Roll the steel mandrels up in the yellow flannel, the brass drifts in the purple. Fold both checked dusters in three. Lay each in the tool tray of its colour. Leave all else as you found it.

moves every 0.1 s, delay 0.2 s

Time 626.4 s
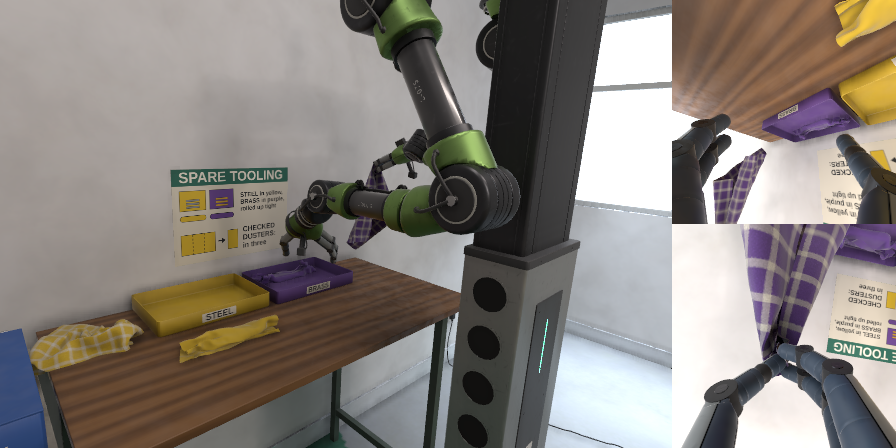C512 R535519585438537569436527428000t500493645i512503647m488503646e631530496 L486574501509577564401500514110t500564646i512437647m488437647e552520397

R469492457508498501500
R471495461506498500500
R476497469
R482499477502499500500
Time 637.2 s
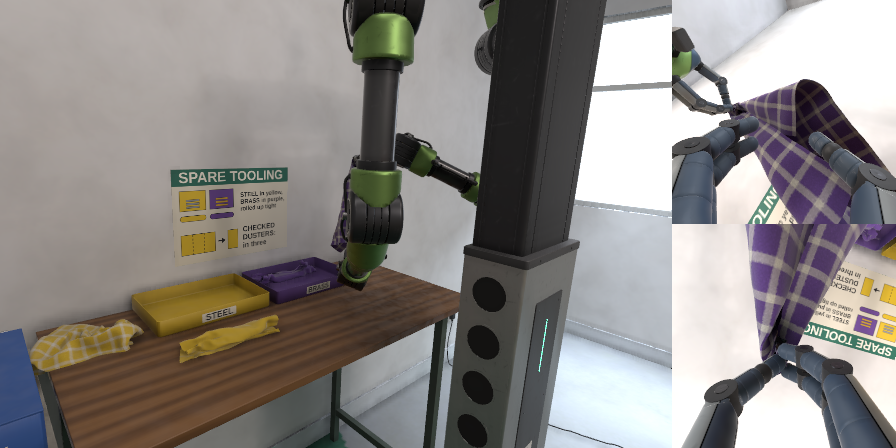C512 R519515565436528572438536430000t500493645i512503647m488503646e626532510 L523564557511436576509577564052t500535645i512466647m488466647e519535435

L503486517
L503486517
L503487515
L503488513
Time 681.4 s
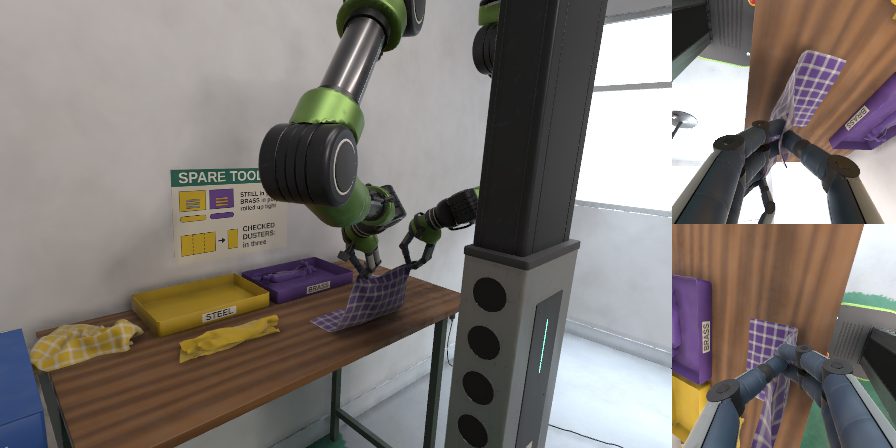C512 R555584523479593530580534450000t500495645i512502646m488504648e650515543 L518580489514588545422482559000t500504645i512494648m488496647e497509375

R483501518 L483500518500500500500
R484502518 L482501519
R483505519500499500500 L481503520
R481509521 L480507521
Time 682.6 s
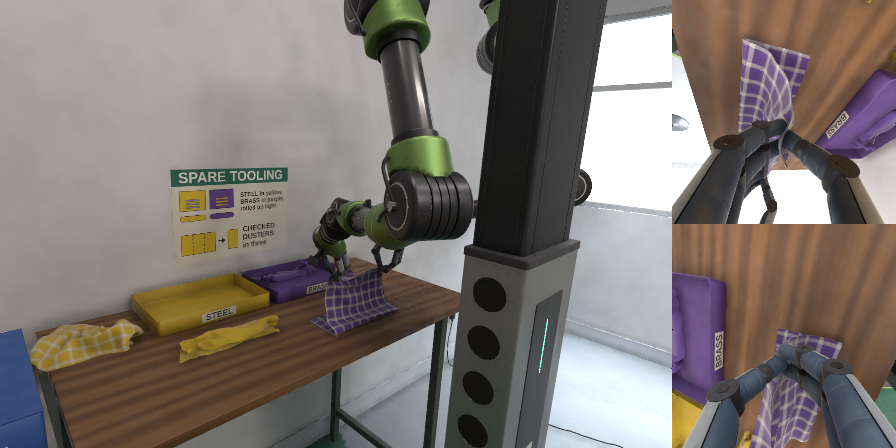C512 R538595542480594528580532449000t500495645i512502646m488504648e645524503 L502591508516588544421484560000t500504645i512494648m488496647e534524394

R499501501 L499502501
hold
hold
hold
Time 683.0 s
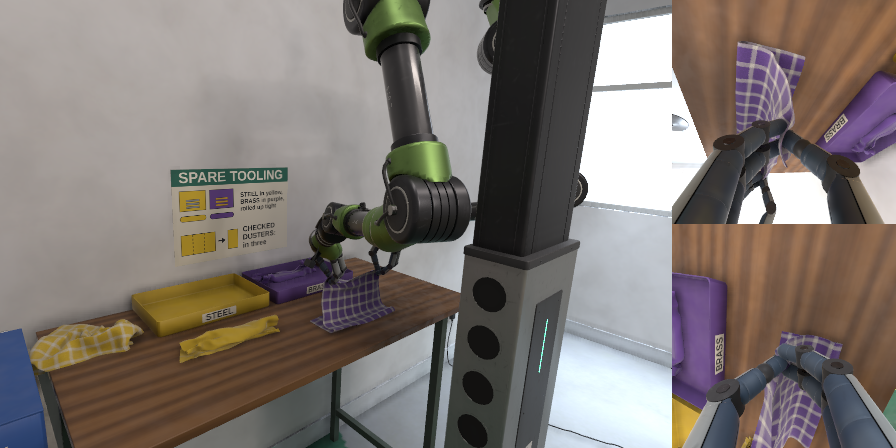C512 R537596543480594528580532449000t500495645i512502646m488504648e644525502 L501592509516588544421485560000t500504645i512494648m488496647e534525396

hold
hold
R500501500
L500500500
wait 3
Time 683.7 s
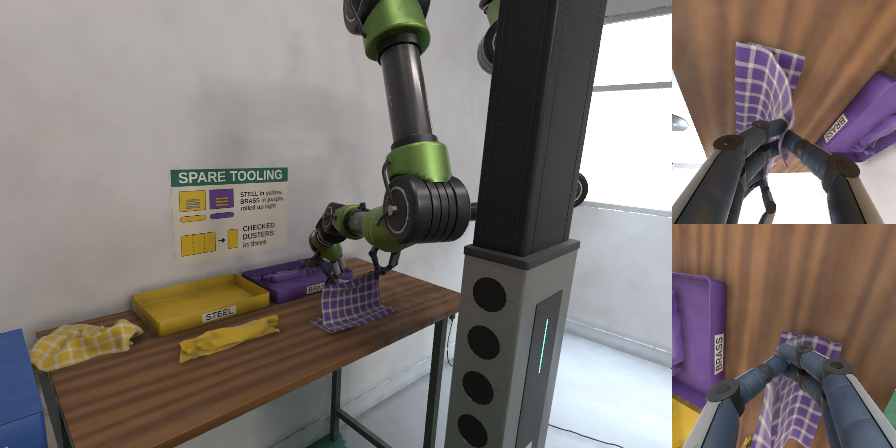C512 R537597543480594528580532449000t500495645i512502646m488504648e644525502 L500592509516588544421485560000t500504645i512494648m488496647e534525396

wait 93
R497503502499501499500 L497503503
R494506504499502499500 L494507505
R489511508499503499500 L489513509499500499500
R486515510499504499500 L485518512499500498500
R483519512499506499500 L482521514498500498500
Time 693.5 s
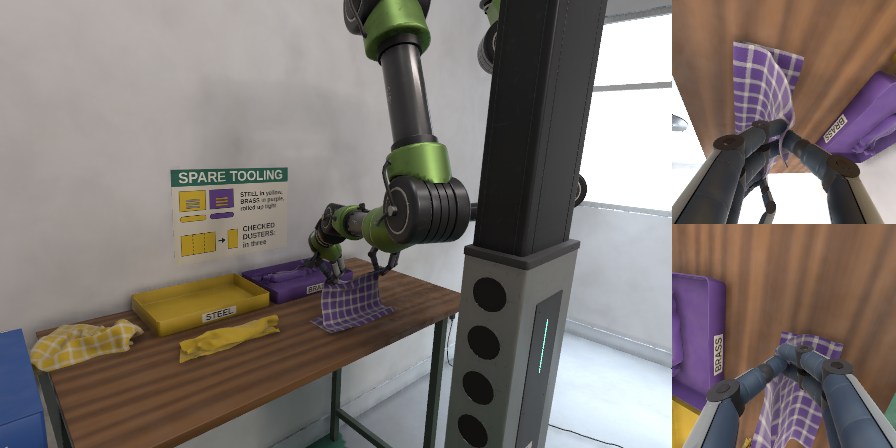C512 R536598543481594528580532448000t500495645i512502646m488504648e641526502 L499593510516588544421485560000t500504645i512494648m488496647e534526398

R483520513499506499500 L482523515498500498500
R483521513499507498500 L482523515497500499500
R484521513499507498500 L483523514496500499500
R485521513499507498500 L483523515495499498500
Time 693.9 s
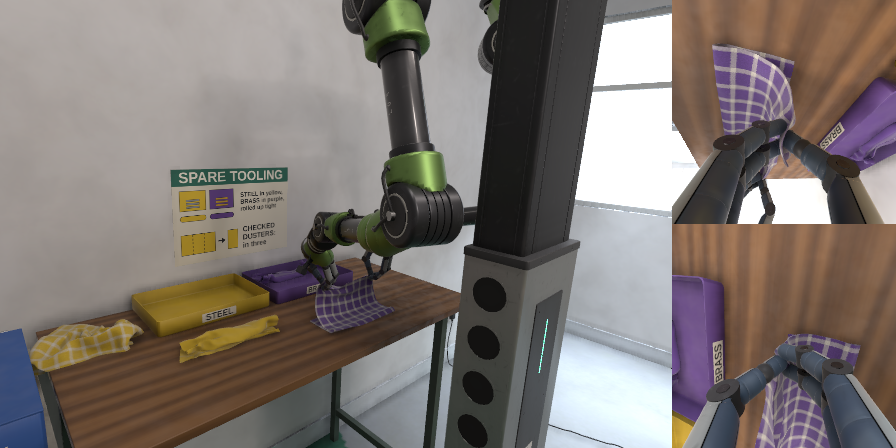C512 R531604547483595528577530444000t500495645i512502646m488504648e633530503 L494600515518589542421488560000t500504645i512494648m488496647e534529407

R486522513499507499500 L484523515494499498500
R486522513499508499500 L484524515493499498500
R486522513499508499500 L485523515493500498500
R486520514499508499500 L485523515493500497500
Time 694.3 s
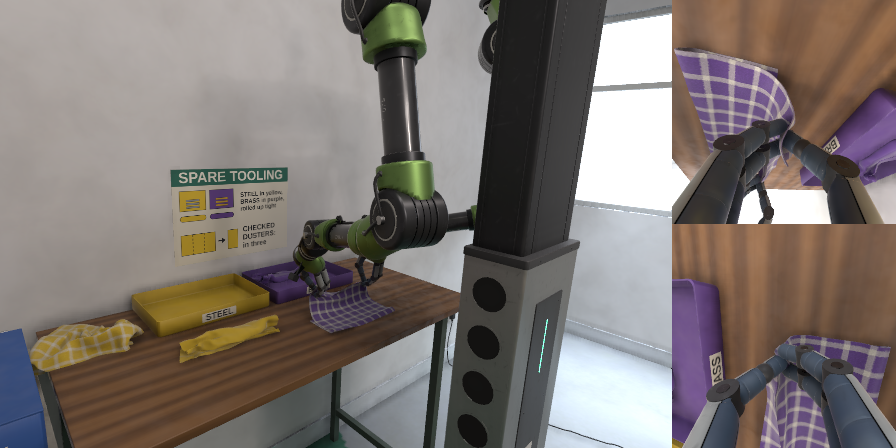C512 R527611552487595527573528437000t500495645i512502646m488504648e623533505 L489608520520591537420492560000t500504645i512494648m488496647e530533417

R486519514499507499500 L486522515493500497500
R487517514498506499500 L487520514494500498500
R489514512498505498500 L489517512495500498500
R491510510499504499500 L492513509496500499500
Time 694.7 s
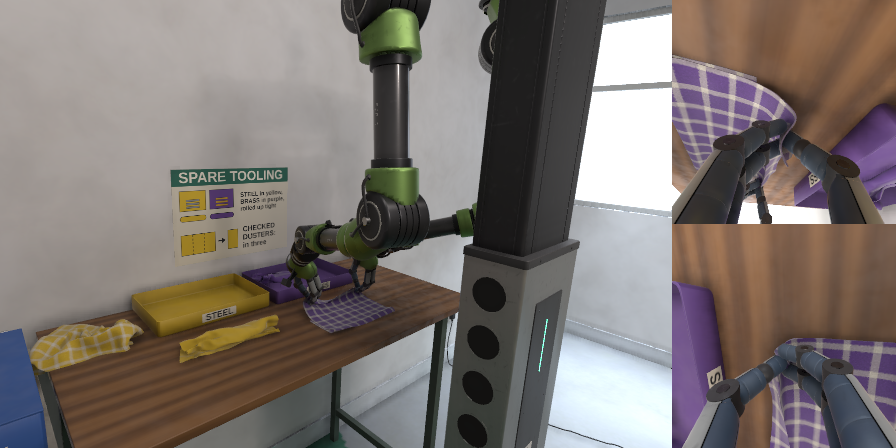C512 R522618556491596527568526431000t500495645i512503646m488504648e614534507 L484616525522593530420500560000t500504645i512494648m488496647e525535427

R494507506499503499500 L495509506497500499500
R497505503 L497505503
R499502501
L500500500
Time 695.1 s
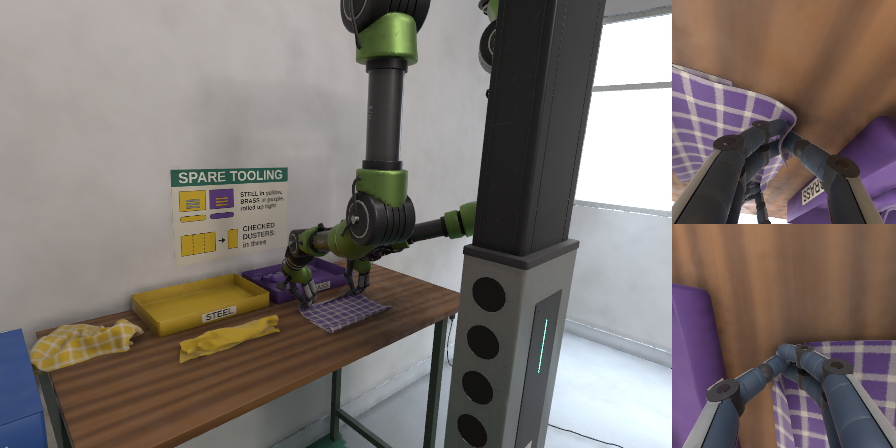C512 R519621560493596526565524428000t500495645i512503646m488504648e609535508 L482620528524594526420504560000t500504645i512494648m488496647e522535433

hold
hold
Rt500520488i500484491m500482489 Lt500479487i500520489m500518490
Rt500507495i500496496m500495495 Lt500493494i500507494m500505495
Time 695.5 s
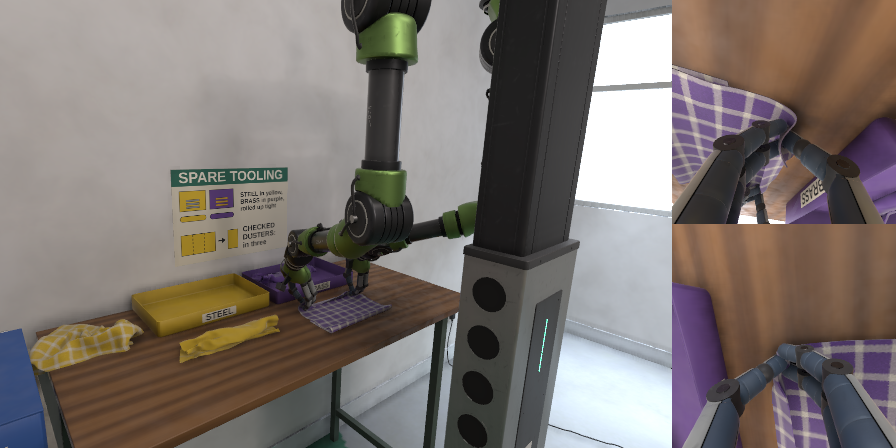C512 R519621560493596525565524427000t500495645i512503646m488504648e608535508 L482620528524594526420504560000t500504645i512494648m488496647e521535433

Rt500491500i500511500m500510499 Lt500510500i500492499m500490499
Rt500485501i500514500m500513499 Lt500516501i500487499m500487500
Rt500484502i500516501m500515500 Lt500517502i500486500m500484501
Rt500491501i500510501m500514501 Lt500510501i500491500m500490501
Rt500497500i500504500m500512501 Lt500503500i500497500m500496500
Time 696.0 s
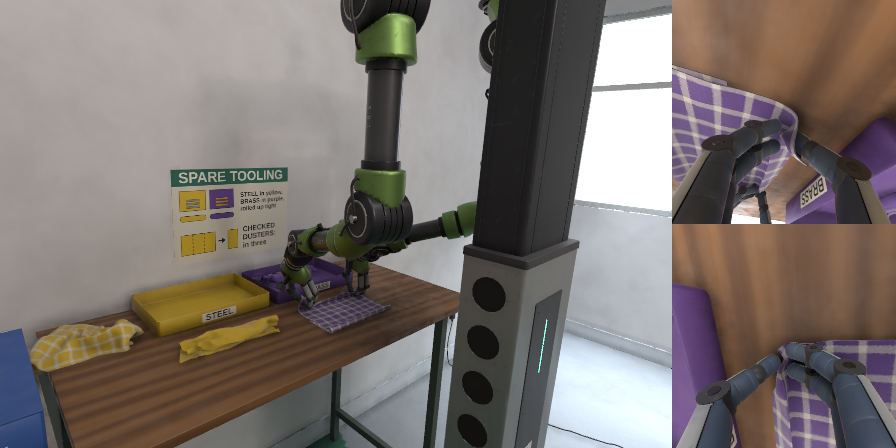C512 R519621560493596525565524427018t500480645i512517646m488515645e608535508 L481620528524594525420504560020t500520645i512482646m488483646e521535433

Ri500501500m500510501
Rt500501500m500508502 Lt500499500
hold
Rm500506503
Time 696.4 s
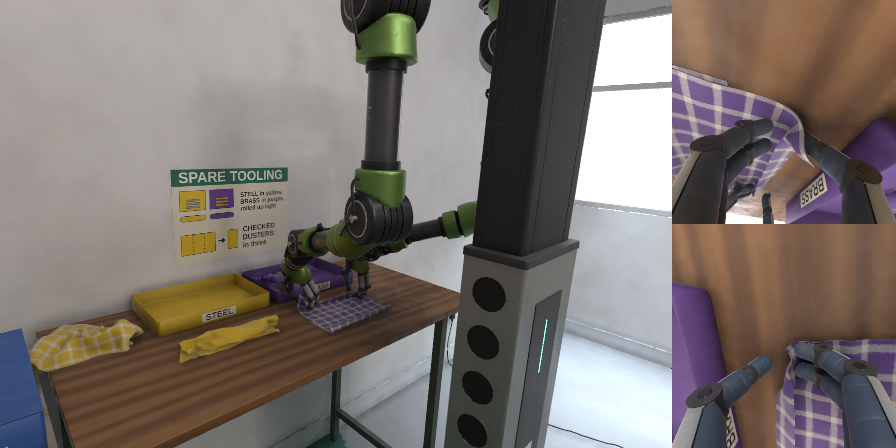C512 R519621560493596526565524427023t500480645i512519646m488520645e608535508 L481620528524594525420504560023t500521645i512481646m488481646e521535433

hold
hold
Rm500505503
hold
Rm500505503
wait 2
R498501503t500496500i500504500m500510502 L498499502t500504500i500496500m500496500
R495500507 L496499504
R492497510m500511502 L493498507
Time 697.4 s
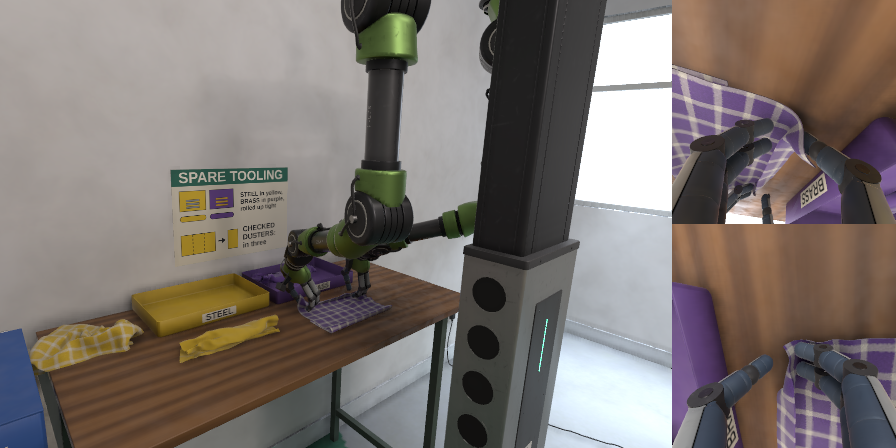C512 R519621560493596525565524427024t500479645i512520646m488520647e608535508 L481620528524594526420504560024t500521645i512480646m488480646e521535433

R492495511501499500500 L491496509
R493493511 L490493509
R495490509500498500500m500502501 L491491508499499501500
R497488506m500499500 L493489506498499502500
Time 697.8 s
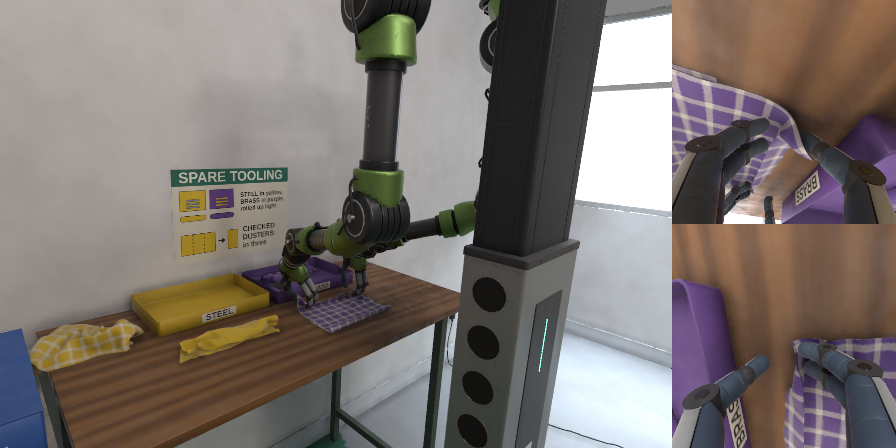C512 R516620563493596525565524428033t500476645i512523646m488530648e606535509 L479619531524594526420504560030t500524645i512477646m488477646e520535436

R499488504500498501500m500494499 L495488504
R500491502500498501500m500493498 L497489502498500502500
R500493501 L498491501
R500496500500499500500 L499494501
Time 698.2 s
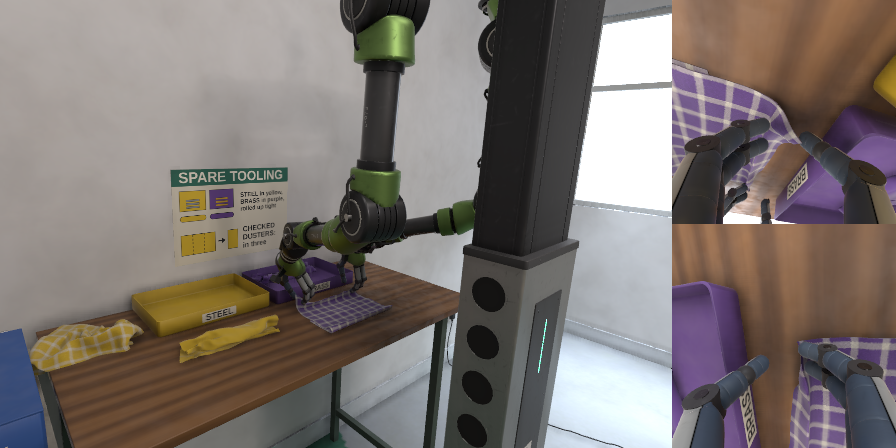C512 R515616565492596525566524429031t500476645i512523646m488526648e606535509 L477616532522595524420504560030t500524645i512477646m488477646e519535437

hold
hold
hold
R501499499
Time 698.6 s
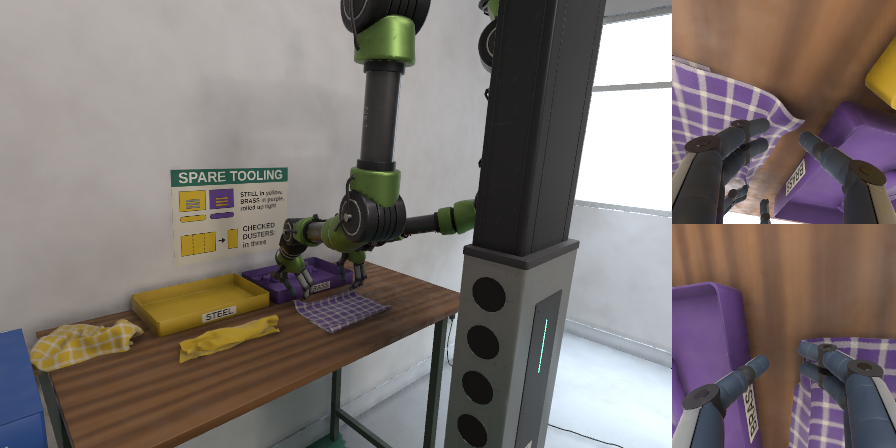C512 R515615565492597525567524430030t500476645i512523646m488524647e606535509 L476615533522595523420504560030t500524645i512477646m488477646e519535437

hold
hold
hold
R501499499 L501499499
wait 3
R505493499502500503500 L501499498
R509487498504501507500 L501498498500500501500
R515478497506501512500 L501497497
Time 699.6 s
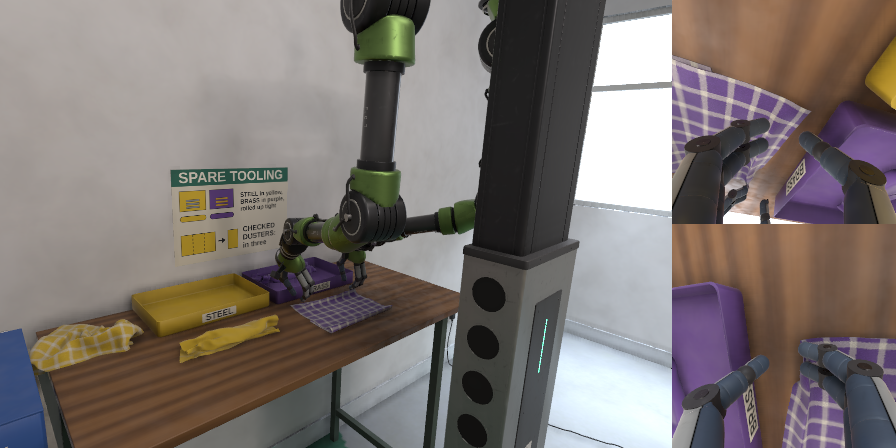C512 R515615565492597525567524430030t500476645i512523646m488524647e607535508 L476615533522595523420504560030t500524645i512477646m488477646e519535437

R518473496508501515500 L501496497500501501500
R519474495510497512500 L501496497500501501500
R516479495511492508500 L501496497
R513486496512487504500 L501497497499501501500
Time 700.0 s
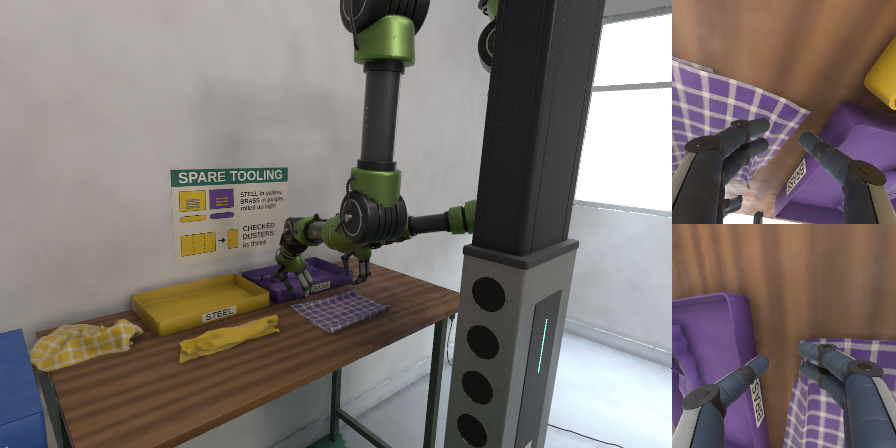C512 R519609564481593531563536431030t500476645i512523646m488524647e618534504 L476614532521595523420503560030t500524645i512477646m488477646e520535436

R511491497513484501500 L501497497
R510494497512482500500 L501496497499501501500
R509495497511481499500 L501496496
R510495497509480499500 L501496496500501502500
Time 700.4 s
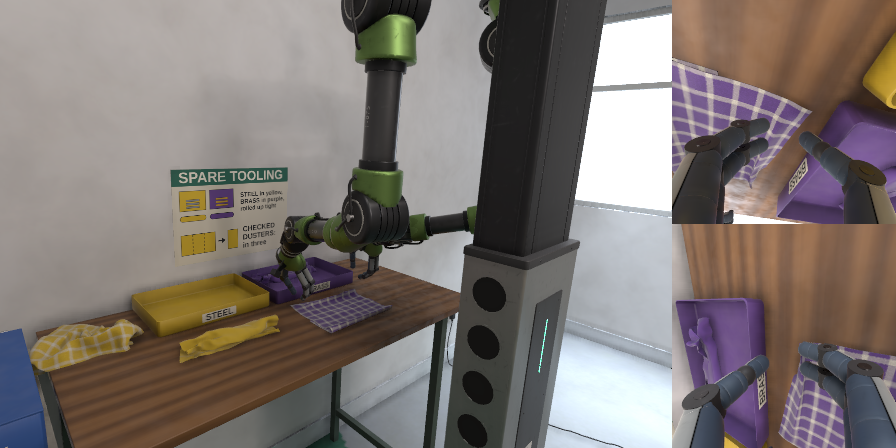C512 R523604563472587540569547446030t500476645i512523646m488524647e626532500 L477613531520595522421503561030t500524645i512477646m488477646e520535435

R509495497508480500500 L501496496
R509495497506480500500 L501496496
R508495498504480500500 L501496496
R508496498503481499500 L501496496499500501500
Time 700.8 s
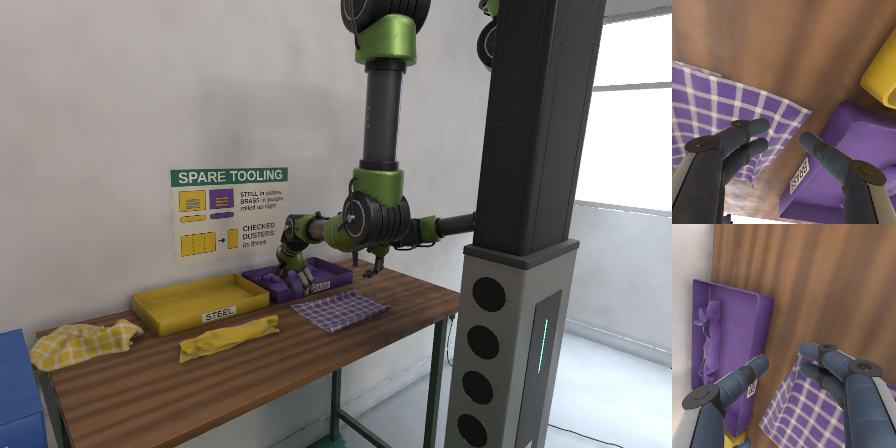C512 R526602563463583541580551469030t500476645i512523646m488524647e629530495 L477612530519596522421501562030t500524645i512477646m488477646e521535434

R507496498502481499500 L501497497499501501500
R507497498502481498500 L501497497
R506497499501480498500 L501497497500501501500
R506498499501480497500 L501496497
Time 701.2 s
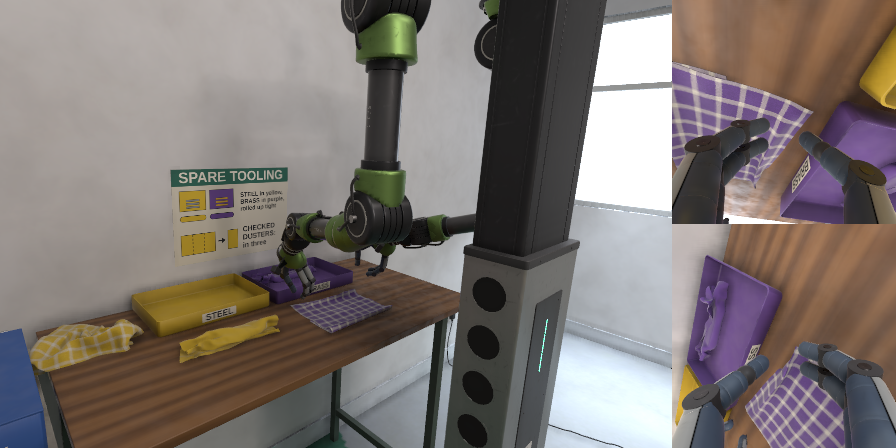C512 R528601562456582536585551486030t500476645i512523646m488524647e627529488 L477611529518596521422501562030t500524645i512477646m488477646e521535433

R505498499500479496500 L501496497499500501500
R505498499500479495500 L501497496499501501500
R505498499500479495500 L501497496499501501500
R505498499501479494500 L501498496
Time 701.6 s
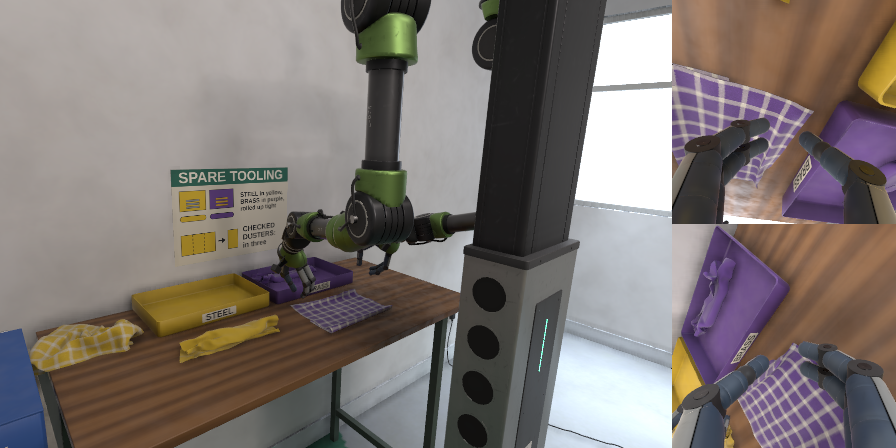C512 R529600562452584526588548509030t500476645i512523646m488524647e621530486 L477610528517596520422501562030t500524645i512477646m488477646e522535432

R504498499501479493500 L501497497500500501500
R504498499502480492500 L501497497499500501500
R504499498502481491500 L502497497499501501500
R503499498503482491500 L502497497499501501500
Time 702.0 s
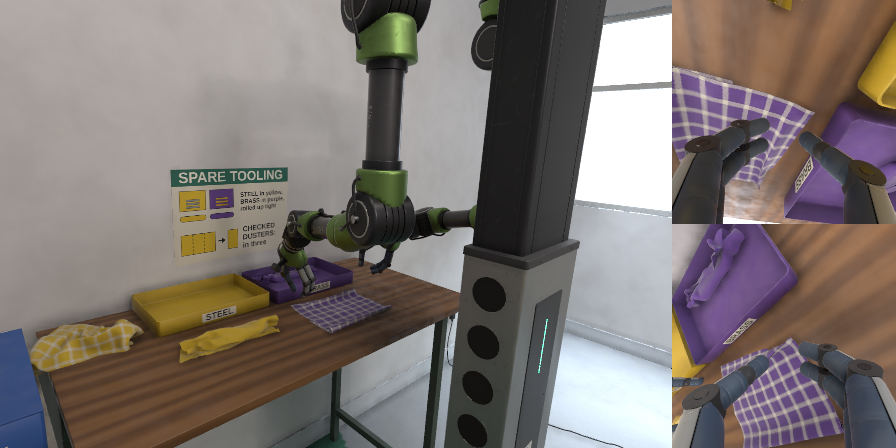C512 R530600561453586517587542527030t500476645i512523646m488524647e616532488 L477609527516597520422500563030t500524645i512477646m488477646e522535431

R503499498504483491500 L502497497
R502499498506483491500 L501497497
R502499497507483491500 L501498497500501501500
R502499497508482492500 L501498496499501501500
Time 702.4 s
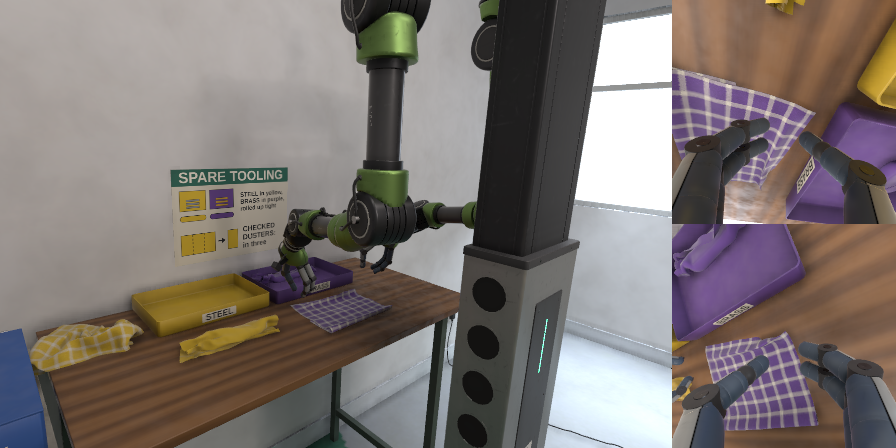C512 R531600561459590511583533545030t500476645i512523646m488524647e613533492 L477608527516597519423500564030t500524645i512477646m488477646e523535431

R502499497509482492500 L502498496
R502499497510481493500 L502498496499500501500
R502499498510481493500 L502498497499500501500
R502499498510480494500 L502498497
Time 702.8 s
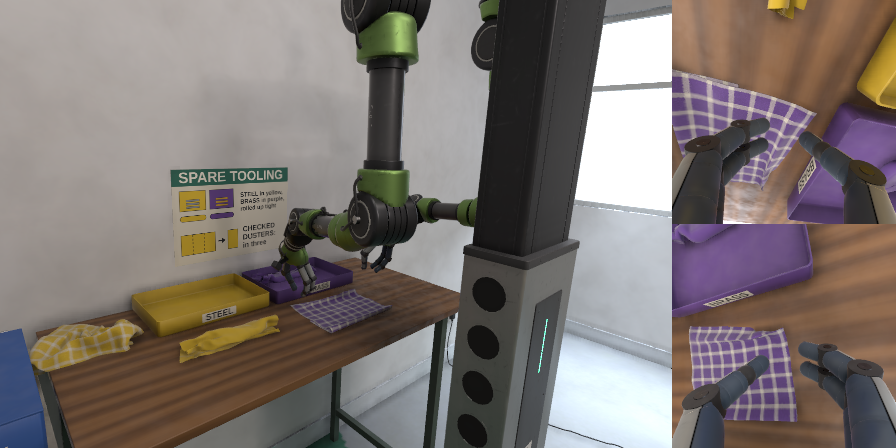C512 R532600560465593512575520563030t500476645i512523646m488524647e612533495 L478608526515597518423500564030t500524645i512477646m488477646e523535430

R502499498510481494500 L502498497499501501500
R501499498507486496500
R501500498
hold
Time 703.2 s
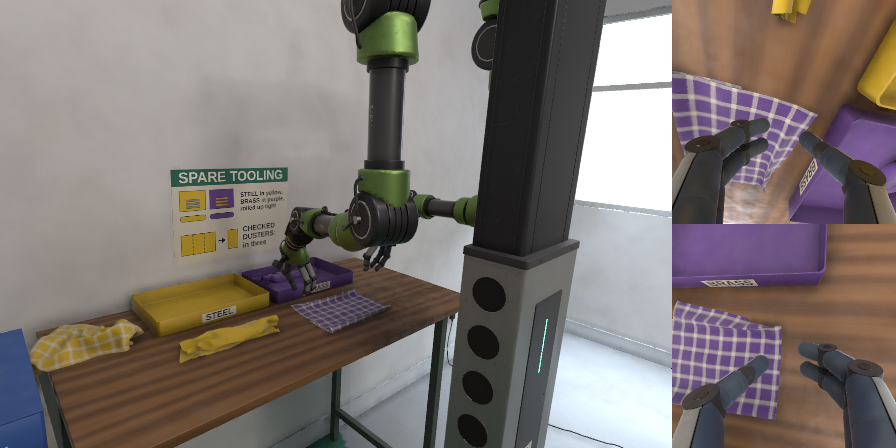C512 R533600560469594515561508579030t500476645i512523646m488524647e612534497 L478607525514598517424500565030t500524645i512477646m488477646e523535429

hold
hold
R501499498504493499500 L501499498
R501499498507487498500 L502499498
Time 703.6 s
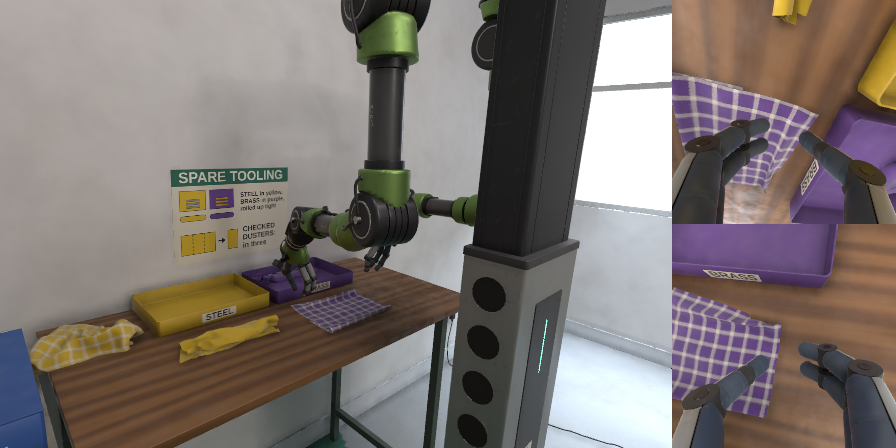C512 R533600559469594516557505582030t500476645i512523646m488524647e612534497 L478607525514598516424500565030t500524645i512477646m488477646e523535429

R502499497510481497500 L502499497500500501500
R502499497511479496500 L502499497499500501500
R502499497511478496500 L502499497499501501500
R502499498511478497500 L502498497
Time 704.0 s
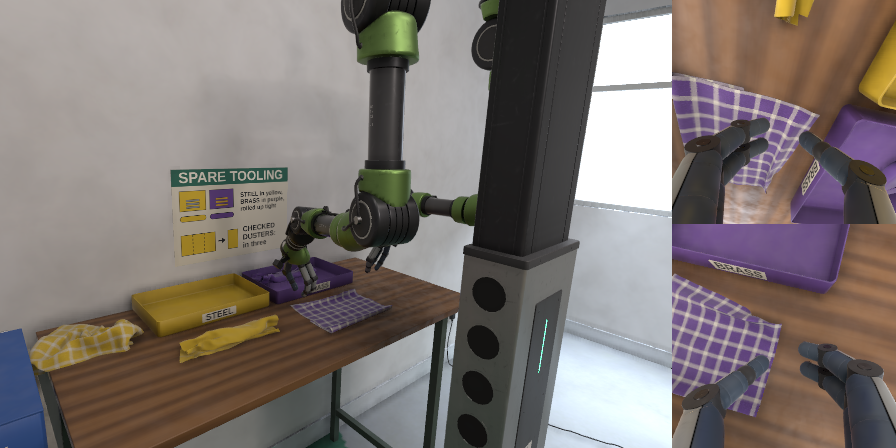C512 R533600559469593519543496590030t500476645i512523646m488524647e612534498 L478607524513598516424500565030t500524645i512477646m488477646e523535429

R502500498510479498500 L502498497499501501500
R502500498510479498500 L502499496
R502500497510479498500 L503499496
R502499497510479498500 L503499496499500500500
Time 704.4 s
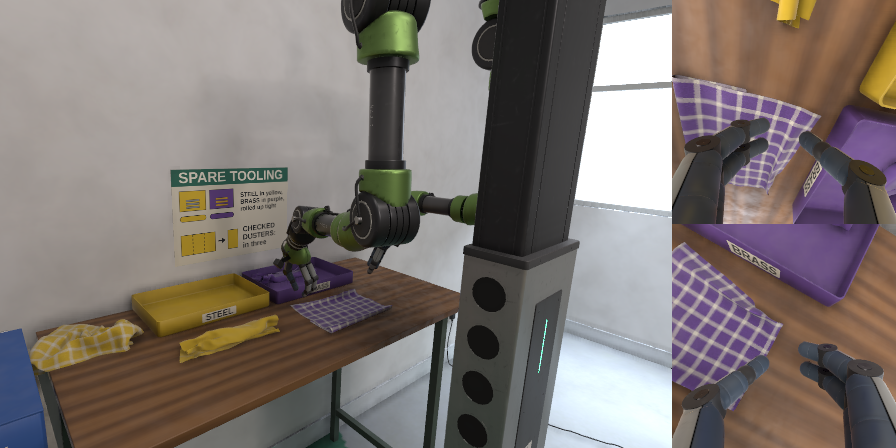C512 R533600559467592522520484597030t500476645i512523646m488524647e612534499 L479607523513598515425500566030t500524645i512477646m488477646e524535428

R502500497510479498500 L503499496499501500500
R502500498510479498500 L502499496498501501500
R502500498510480498500 L502499496
R502499498509480498500 L502499497
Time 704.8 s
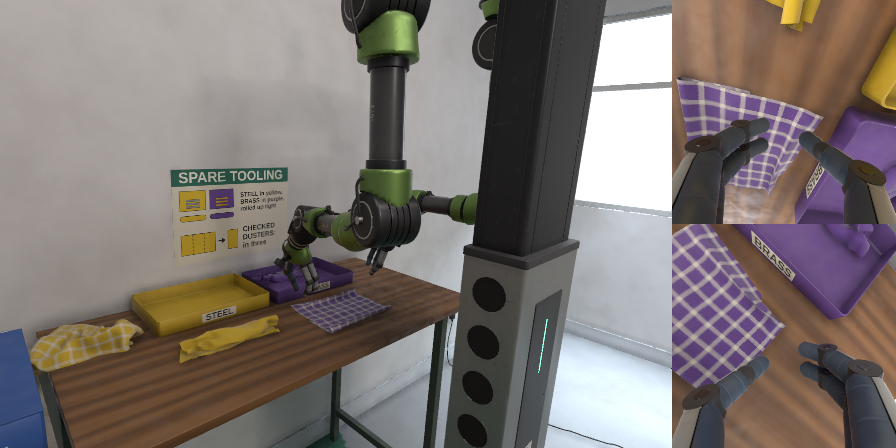C512 R534600558464590524497473596030t500476645i512523646m488524647e612534499 L479607522512598514425500566030t500524645i512477646m488477646e524535428

R502499498509481498500 L503499497
R502499498509481498500 L503499497499501501500
R502500498510482499500 L503499496
R502500498510482498500 L503499496499501501500
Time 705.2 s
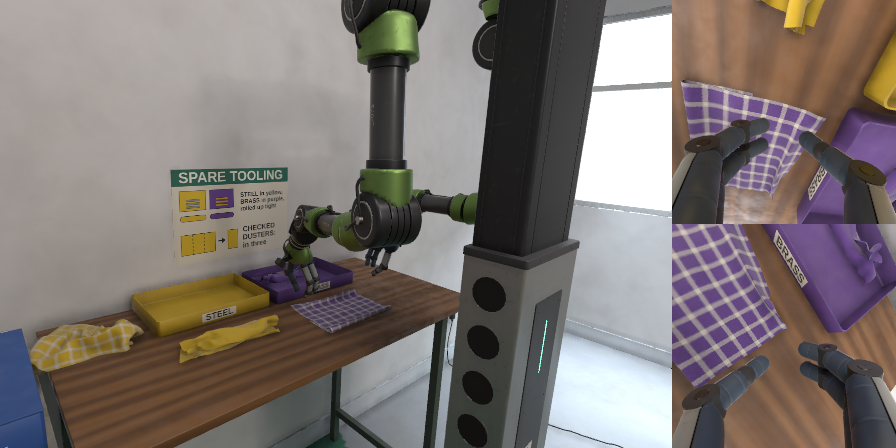C512 R534600558460588525476464590030t500476645i512523646m488524647e613534499 L480607521512599512425500566030t500524645i512477646m488477646e524535427

R502500498510481498500 L503499496
R501499498510481497500 L503498497499501501500
R501500498510480497500 L502499497
R501500498510480497500 L502499497498501501500
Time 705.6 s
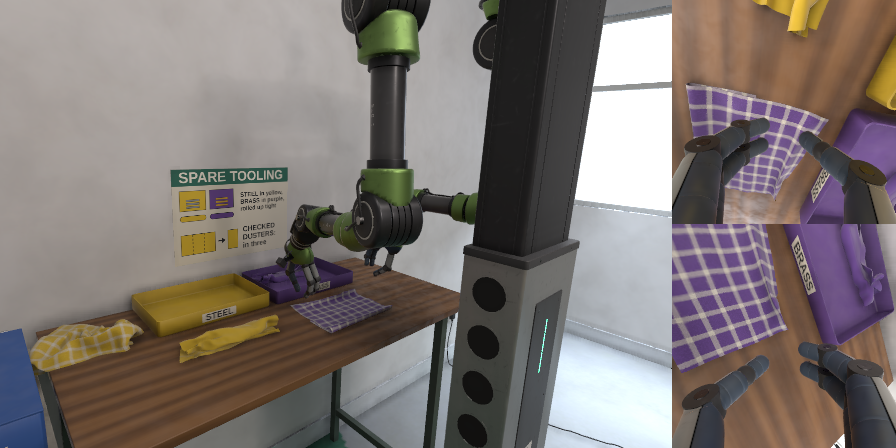C512 R534600557457587526457456579030t500476645i512523646m488524647e614534499 L481607520511599511426500567030t500524645i512477646m488477646e524535426

R502500498510480496500 L502499496
R502500498510480496500 L503499497
R502500498510479496500 L503499496499500501500
R501500498510479495500 L503499497499501501500
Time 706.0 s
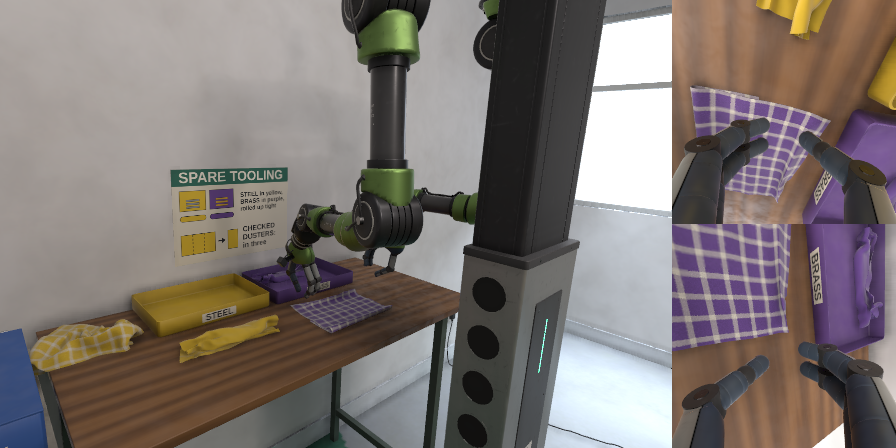C512 R534600557455586525440450562030t500476645i512523646m488524647e615534499 L481606520510599510427501568030t500524645i512477646m488477646e525535426

R501499498510478495500 L503499497499501501500
R501499498510478494500 L503499497499501501500
R501500498509478494500 L503499497499501501500
R501500499509478494500 L503499497
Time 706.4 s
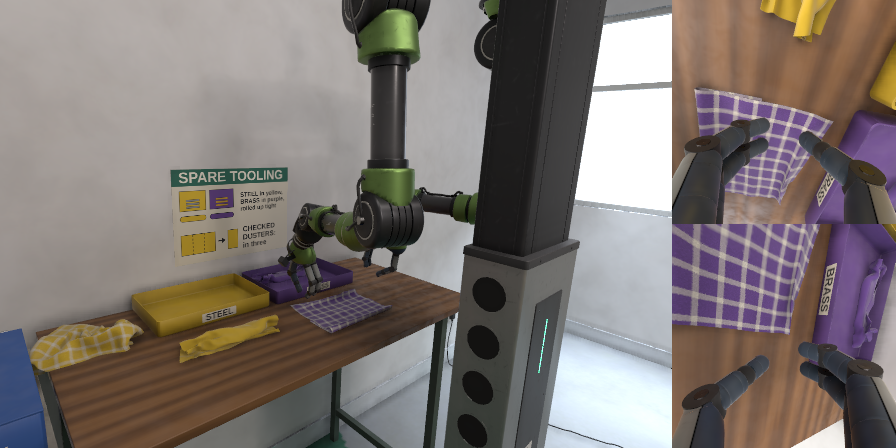C512 R535600557454586523424448540030t500476645i512523646m488524647e616534500 L482606519509599508427501568030t500524645i512477646m488477646e525534425

R501500499508478493500 L503499497499501501500
R501500499508478493500 L503499497
R500500498508478493500 L503499497499501501500
R500500498508478493500 L502500497499501501500
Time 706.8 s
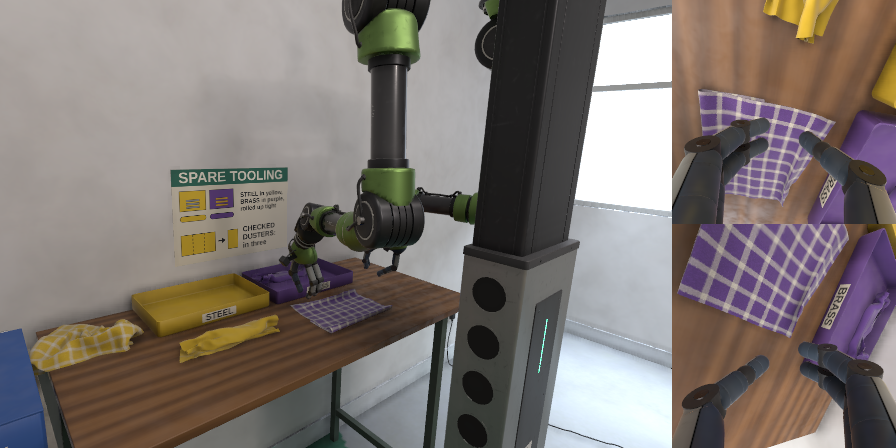C512 R535600556455587520414452516030t500476645i512523646m488524647e616534501 L482606518508599507428501569030t500524645i512477646m488477646e525534424

R500500498507479492500 L502500497499501501500
R500500499506479492500 L502500497499501501500
R500500499506479492500 L503499497499501501500
R500500499505480493500 L503499497499501501500
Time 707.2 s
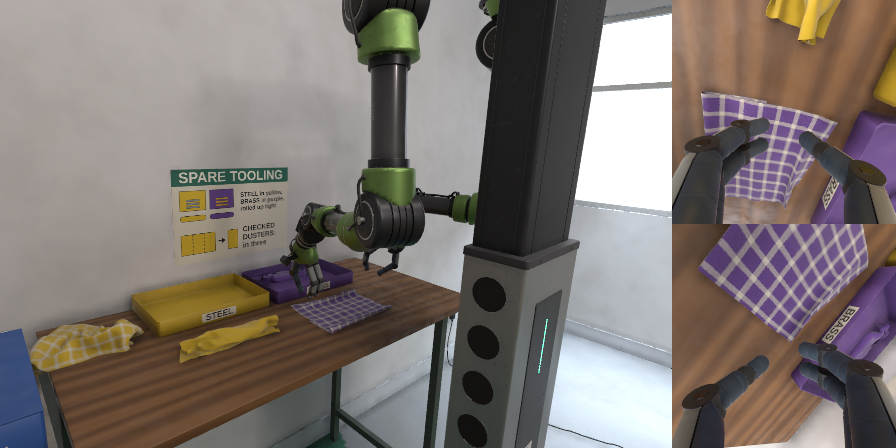C512 R535601556458589516409459491030t500476645i512523646m488524647e616534502 L483606517507600506428501570030t500524645i512477646m488477646e525534424

R501500499504486495500
R501500499502492497500
hold
hold
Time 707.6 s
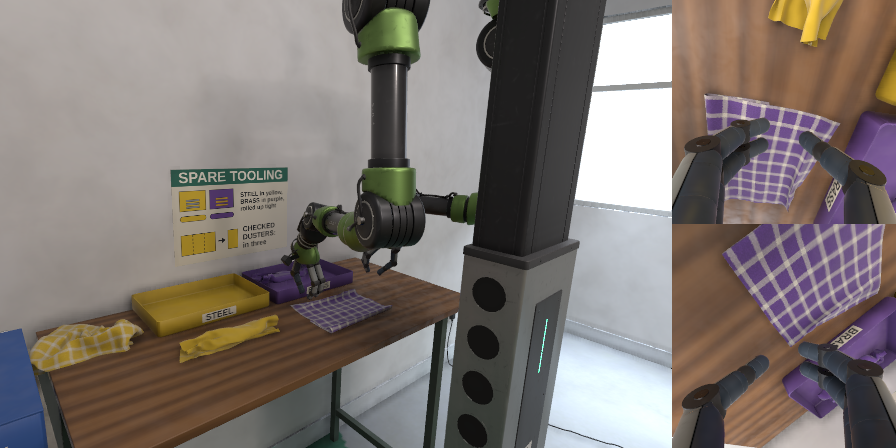C512 R535601556461591513410466473030t500476645i512523646m488524647e616534503 L484606517506600505429501570030t500524645i512477646m488477646e525534423

hold
R500499499501494497500 L501500499
R500499499503488495500 L502500498500501501500
R499500499503483493500
R499500499503482492500 L503499498499501501500
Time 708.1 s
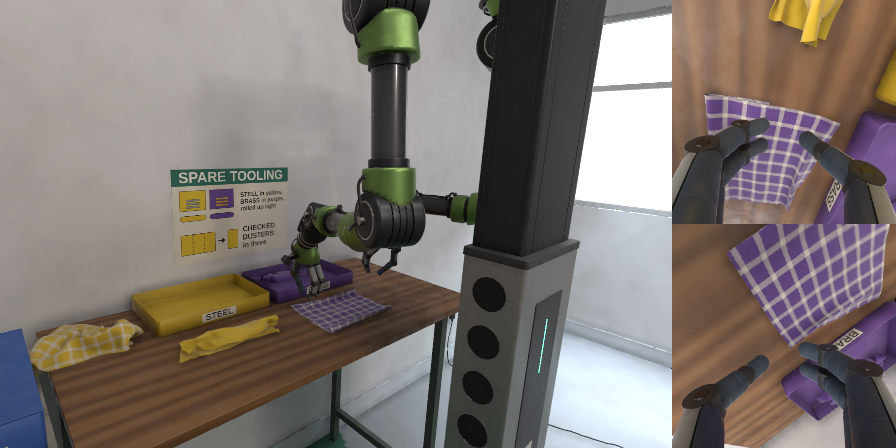C512 R535601556463592512410467470030t500476645i512523646m488524647e615534503 L484606517506600505429501570030t500524645i512477646m488477646e525534423

R499500499502482492500 L503499498499501501500
R500500499502482492500 L503500498
R500501498502482493500 L502500498500501501500
R499501498502482493500 L502501498500501501500
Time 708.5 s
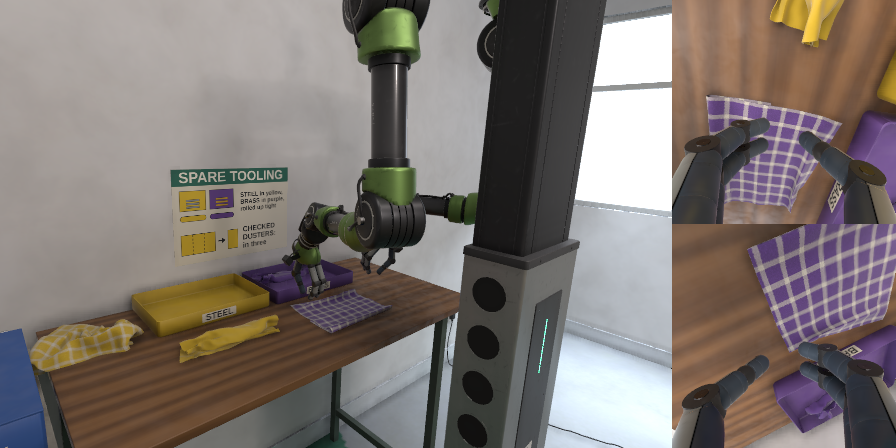C512 R534601555469595508416476452030t500476645i512523646m488524647e614534505 L484606516505600504430501571030t500524645i512477646m488477646e525534422

R499501498502482494500 L503501498
R499501498502482494500 L503501498499501501500
R499501498502482495500 L503501498
R498502498503481495500 L503502498499501501500
